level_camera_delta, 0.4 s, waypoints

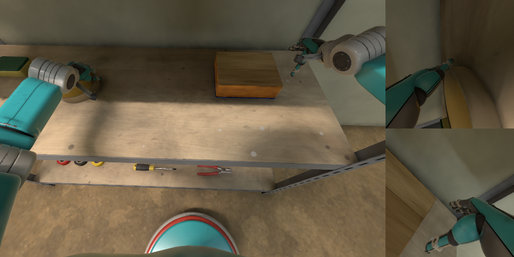R 270 271 365, -9 94 33, 9 -32 94, 63, tips 10 -8 81, 14 69 82, 3 70 83, -8 70 80, -19 69 68. L -339 345 363, -51 84 21, -23 10 -97, 12, tips 45 -58 57, 20 -77 77, 4 -82 82, -13 -77 78, -28 -65 67. Head 2 60. Camera 363, 0 87 50, 100 0 0

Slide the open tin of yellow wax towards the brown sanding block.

R500501500500500501500 L455500454500496500501t500501501i501501500m499500500r500500500l499500500 E499501
